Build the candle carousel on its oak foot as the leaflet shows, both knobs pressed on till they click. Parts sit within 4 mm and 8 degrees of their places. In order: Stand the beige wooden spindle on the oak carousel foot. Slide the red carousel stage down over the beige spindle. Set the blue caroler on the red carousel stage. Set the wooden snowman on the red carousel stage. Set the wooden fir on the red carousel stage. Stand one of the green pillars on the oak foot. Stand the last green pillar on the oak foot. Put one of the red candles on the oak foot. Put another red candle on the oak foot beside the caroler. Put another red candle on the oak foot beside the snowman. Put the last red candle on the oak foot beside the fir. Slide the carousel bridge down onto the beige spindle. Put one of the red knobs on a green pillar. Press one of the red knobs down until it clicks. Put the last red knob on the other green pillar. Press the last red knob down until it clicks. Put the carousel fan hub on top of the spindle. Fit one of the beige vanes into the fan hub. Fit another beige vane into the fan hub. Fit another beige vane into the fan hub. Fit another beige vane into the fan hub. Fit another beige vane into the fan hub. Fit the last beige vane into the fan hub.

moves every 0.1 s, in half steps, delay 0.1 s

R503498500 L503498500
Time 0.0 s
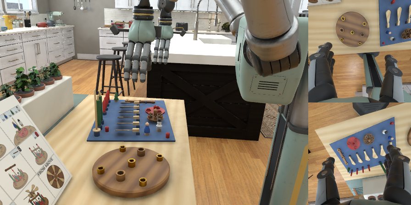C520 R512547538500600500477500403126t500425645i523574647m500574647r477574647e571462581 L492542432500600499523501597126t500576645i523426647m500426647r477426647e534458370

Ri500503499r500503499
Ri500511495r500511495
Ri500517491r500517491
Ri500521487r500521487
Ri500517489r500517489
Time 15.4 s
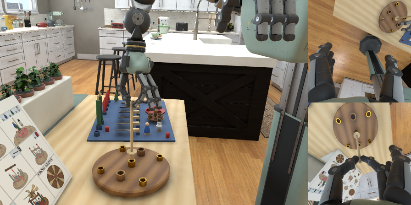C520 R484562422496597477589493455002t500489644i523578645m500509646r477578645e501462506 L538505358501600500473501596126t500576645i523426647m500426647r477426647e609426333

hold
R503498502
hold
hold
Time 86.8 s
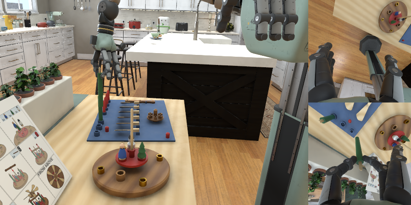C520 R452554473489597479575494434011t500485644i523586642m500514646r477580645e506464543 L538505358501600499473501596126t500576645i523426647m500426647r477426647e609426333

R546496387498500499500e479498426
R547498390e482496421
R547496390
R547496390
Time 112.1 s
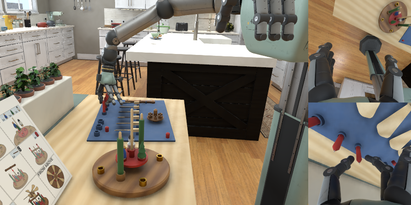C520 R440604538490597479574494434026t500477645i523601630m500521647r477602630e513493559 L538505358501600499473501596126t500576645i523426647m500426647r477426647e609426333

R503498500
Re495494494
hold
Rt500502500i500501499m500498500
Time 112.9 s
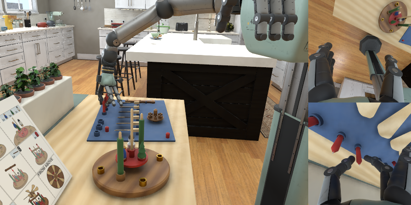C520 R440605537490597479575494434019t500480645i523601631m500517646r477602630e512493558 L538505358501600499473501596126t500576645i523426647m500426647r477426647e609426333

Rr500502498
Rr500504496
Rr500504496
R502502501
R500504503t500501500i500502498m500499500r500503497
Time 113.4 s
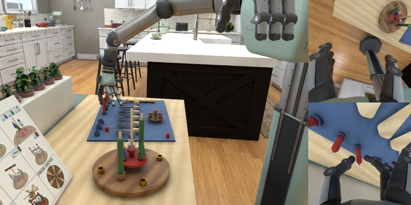C520 R440605537490597479574494434021t500480645i523601631m500519646r477600632e512493558 L538505358501600499473501596126t500576645i523426647m500426647r477426647e609426333

Rt500504500m500495500
hold
Rt500504500m500495500
Rt500504500m500495500
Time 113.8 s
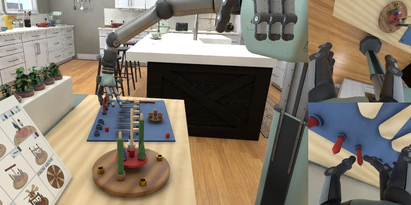C520 R440606538490597479574494434016t500482645i523600631m500515647r477599632e512494558 L538505358501600499473501596126t500576645i523426647m500426647r477426647e609426333

Rt500504500m500496500
Rt500499500m500499500
Rt500510496i500501499m500483492r500502498
Rt500520490i500498502m500469482r500499501
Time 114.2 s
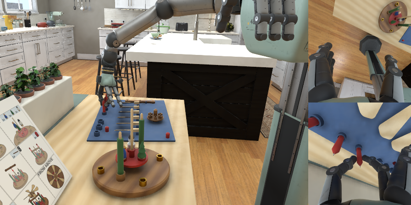C520 R440606538490597479574494434011t500484645i523600631m500513647r477599632e512493558 L538505358501600499473501596126t500576645i523426647m500426647r477426647e609426333

Rt500525487i500495504m500464477r500496503
Ri500493505m500466478r500495504
Ri500493505r500494504
Ri500493505r500493505
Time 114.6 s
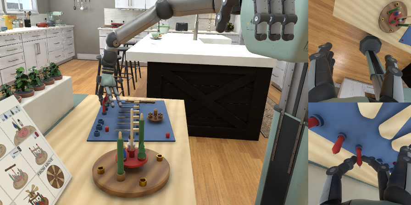C520 R440606538490597479574494434007t500486644i523596635m500511646r477596635e512493558 L538505358501600499473501596126t500576645i523426647m500426647r477426647e609426333

Ri500493504
Rt500521489i500493504m500468481r500494504
R503494500t500515493i500494504m500476488r500495503
R503480500t500510496i500493504m500484493
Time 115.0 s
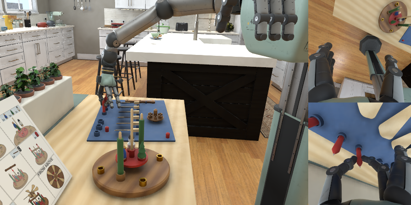C520 R440606538490597479574494434007t500486644i523586641m500511646r477588640e512494558 L538505358501600499473501596126t500576645i523426647m500426647r477426647e609426333

R503462500i500495502
R501438498i500499500r500499501
R502416497i500500499
R504394495t500512495i500498501m500482491r500500499
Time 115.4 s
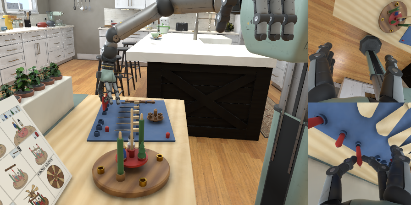C520 R440598538490597479574494434008t500485644i523580644m500511646r477585642e513489560 L538505358501600499473501596126t500576645i523426647m500426647r477426647e609426333

R504380491r500503498
R508378483t500514494i500497501m500478489
R511378476t500516493m500475487
R515382464t500519491m500472484r500505497e510446503
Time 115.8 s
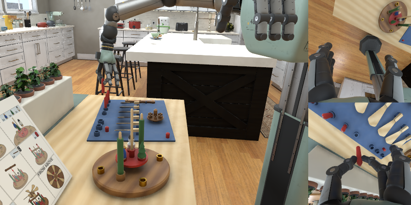C520 R441574536489597479574494434008t500485644i523578645m500511646r477584643e518478566 L538505358501600499473501596126t500576645i523426647m500426647r477426647e609426333

R520390450t500521490m500469482
R529406429t500523488m500467479
R535428411t500522489
R542456396500500500500m500467480
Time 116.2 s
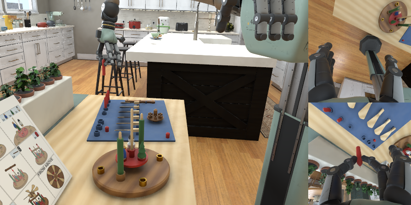C520 R445551525489597479574494434007t500486644i523577645m500511646r477588641e521468568 L538505358501600499473501596126t500576645i523426647m500426647r477426647e609426333

R545482388t500516492i500499501m500474486r500499500e482486474
R546496387t500512495m500480490e477486467
R547496385t500515494m500477488e472488458
R547498385t500517492m500473485r500496502e468494453
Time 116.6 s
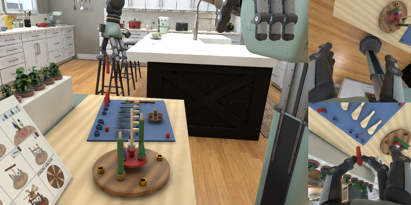C520 R454545502489597480574495433008t500486644i523577645m500511646r477587641e518464563 L538505358501600499473501596126t500576645i523426647m500426647r477426647e609426333

R547498385t500520491i500501499m500470483r500495503e465492443
R548496388t500522489m500468480r500494503e466490439
R549496386t500519490m500471483e465490430
R547496385t500518492m500473485r500497501e466492423
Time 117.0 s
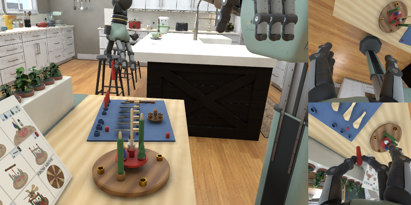C520 R464545477489597480574495433007t500486644i523577645m500511646r477583643e511462552 L538505358501600499473501596126t500576645i523426647m500426647r477426647e609426333

R547498385t500512495i500498501m500481491r500496502e467492414
R549498386t500508497m500485494e472490408
R546496387i500499501r500497501
R549496386i500501500
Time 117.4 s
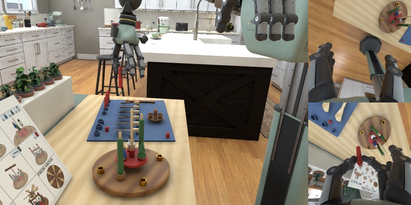C520 R474545452489597480574495433008t500486644i523576646m500511646r477578645e505460534 L538505358501600499473501596126t500576645i523426647m500426647r477426647e609426333

R548496388m500485493
R547498390
R547504390e500500392
R545524396e504510392
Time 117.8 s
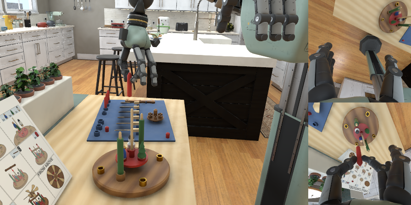C520 R484545427489597481574495433008t500486644i523577646m500512646r477577645e501459512 L538505358501600499473501596126t500576645i523426647m500426647r477426647e609426333

R540548408t500509496r500501500
R533578427
R524600445t500512495m500482491
R517612465t500514494m500478489
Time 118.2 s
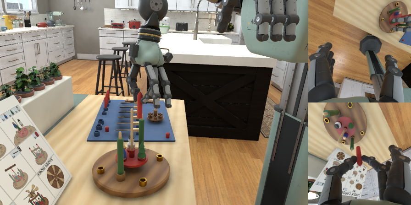C520 R492555405489598481574495433008t500485644i523577646m500511646r477578645e502465490 L539505357501600500473501596126t500576645i523426647m500426647r477426647e609426333

R513614477t500516493m500475487e504572458
R509610489t500518491m500472484e506564469
R506604495t500520490m500470482
R504582501
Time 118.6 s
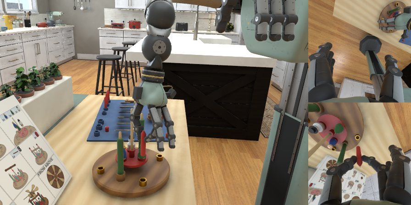C520 R495580399489598481574495433008t500486644i523577646m500511646r477578645e504480480 L538505358501600499473501596126t500576645i523426647m500426647r477426647e609426334

R503560502
R499534504t500518492m500473485
R502514504t500512495i500499500m500481491r500499500
R502502504t500508497m500486494
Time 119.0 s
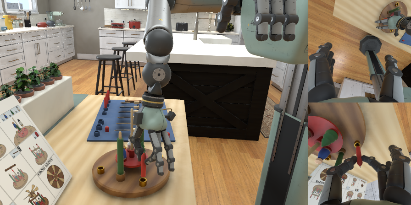C520 R495595398489597481574495433007t500486644i523577646m500511646r477578645e505490478 L538505358501600500473501596126t500576645i523426647m500426647r477426647e609426334

hold
Ri500501500
Rr500501500
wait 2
R500498503
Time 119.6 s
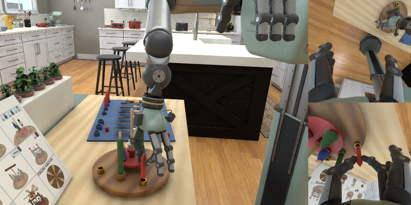C520 R495595398489597480575495434008t500485644i523577646m500511646r477578645e504490478 L538505358501600500473501596126t500576645i523426647m500426647r477426647e609426334

R501498506
hold
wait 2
R500504503
R499508504
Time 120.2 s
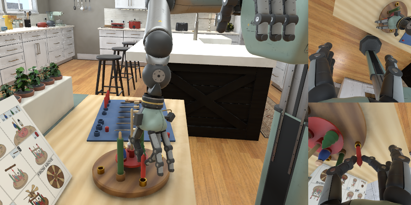C520 R495595399489597480575495434008t500485644i523577646m500511646r477578645e504490478 L538505358501600500473501596126t500576645i523426647m500426647r477426647e609426334

R501506506
R502504504
hold
hold
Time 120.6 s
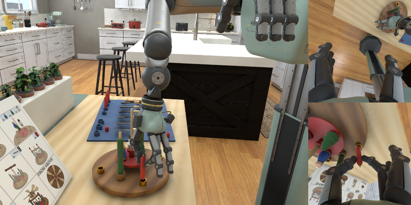C520 R495597399489597480575495433008t500485644i523577646m500511646r477578645e504491479 L538505358501600500473501596126t500576645i523426647m500426647r477426647e609426334

hold
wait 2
R502502501
R500508500499502502500
R502512501
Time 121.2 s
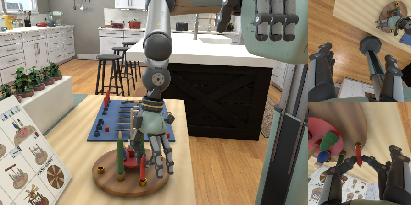C520 R495598399489597480574495433008t500485644i523577646m500511646r477578645e504491478 L538505358501600500473501596126t500576645i523426647m500426647r477426647e609426334

R502510501
R502504501
hold
hold
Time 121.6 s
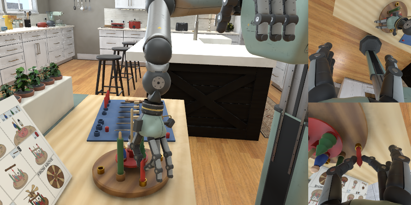C520 R495600399488597480574495433008t500485644i523577646m500511646r477578645e505493478 L538505358501600500473501596126t500576645i523426647m500426647r477426647e609426334

hold
hold
R503504502
R503510502
R503510502
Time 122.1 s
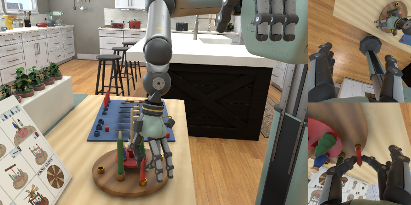C520 R495600399488597480574495433008t500485644i523577646m500511646r477578645e505493478 L538505358501600500473501596126t500576645i523426647m500426647r477426647e609426334

R500508503t500507497m500490496
Rt500502499m500496499
Rt500499500m500501500
hold
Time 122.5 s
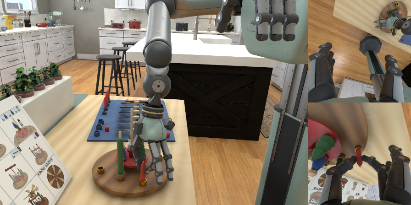C520 R495602399488597480574495433010t500485644i523577646m500512647r477578645e505495478 L539505358501600500473501596126t500576645i523426647m500426647r477426647e609426334

Rt500499500
Rt500499500m500501500
Rt500497500m500503500
Rt500495500m500504500
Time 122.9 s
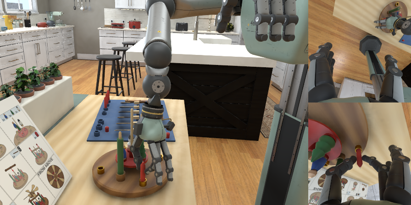C520 R495602399488597480574495433012t500484645i523577646m500513647r477578645e505495478 L538505358501600500473501596126t500576645i523426647m500426647r477426647e609426334

Rt500496500i500503499r500503499
Rt500498500i500514492m500503500r500514492
Ri500514492r500514492
Ri500514492r500514492
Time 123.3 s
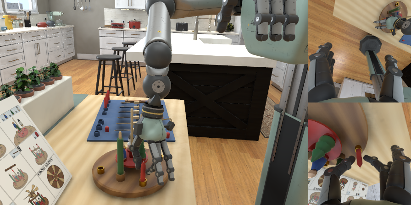C520 R495602399488597480574495433020t500480645i523584642m500517647r477585642e505495478 L539505358501600500473501596126t500576645i523426647m500426647r477426647e609426334

Ri500513491r500513491
Ri500511492r500510492
Ri500507494r500507494
R502494501t500498500m500502500
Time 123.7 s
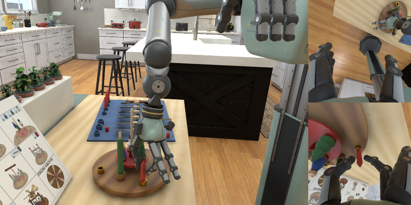C520 R495602399488597480574495433021t500480645i523600632m500518647r477599632e505495478 L538505358501600500473501596126t500576645i523426647m500426647r477426647e609426334

R502478501t500497500i500503497m500503500r500504496
R503458502
R502436504
R501420506i500504496r500502498e493450510
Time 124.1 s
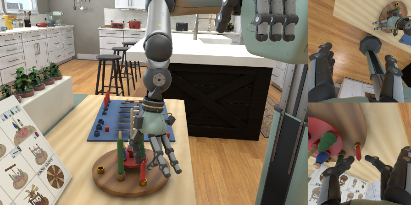C520 R495596399488597480574495433026t500477645i523600632m500521647r477599632e504492478 L538505358501600500473501596126t500576645i523426647m500426647r477426647e609426334

R498400506e495432514
R498386509501500498500i500503498
R496380515501506498500
R493382522501512498500r500502498
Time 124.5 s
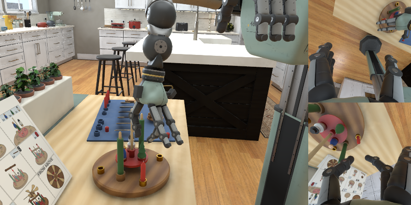C520 R494574400488597480574495432027t500477645i523601631m500521647r477598633e503478482 L539505358501600500473501596126t500576645i523426647m500426647r477426647e609427334

R488386536502522497500
R483396552504530495500r500505496e502440537
R474426576504532495500e501440554
R467458596504534495500e499454570
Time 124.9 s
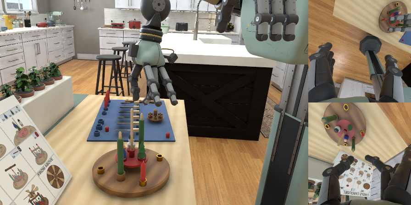C520 R491550409487598483560495420027t500477645i523602629m500521647r477598633e503465490 L538505358501600500473501596126t500576645i523426647m500426647r477426647e609426334

R463498608504534495500e493486578
R461524611502534497500r500502498e489512580
R461536611502534497500e490524583
R465538609501532496500e495526579
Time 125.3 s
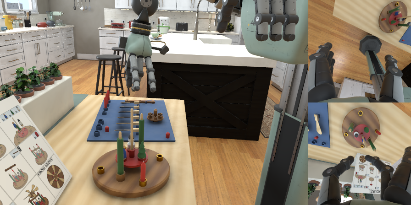C520 R483551432486598489538495408027t500477645i523602629m500521647r477601631e502460508 L538505358501600500473501596126t500576645i523426647m500426647r477426647e609426334

R465538609501532496500r500503498
R463536610501534496500
R463534608501534496500r500502498
R463536608501532496500e512520567
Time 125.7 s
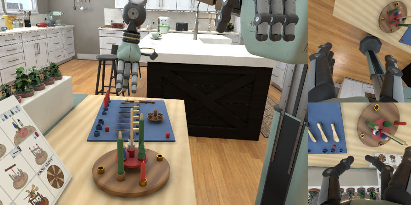C520 R475559455487599492513494401027t500477645i523602629m500521647r477602629e501466526 L538505358501600500473501596126t500576645i523426647m500426647r477426647e609427334

R462538609501532496500
R462536609501532496500
R463536610501534496500
R463536608500534497500
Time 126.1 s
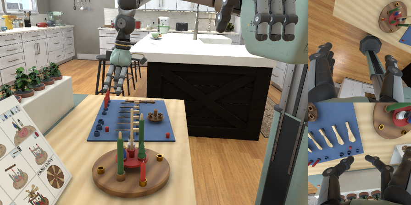C520 R466568479490599495488494401027t500477645i523602629m500521647r477603629e505471542 L538505358501600500473501596126t500576645i523426647m500426647r477426647e609427334

R462536609500534497500e519524547
R463536608500534497500e520526546
R463536608500532497500
R466538607500532497500
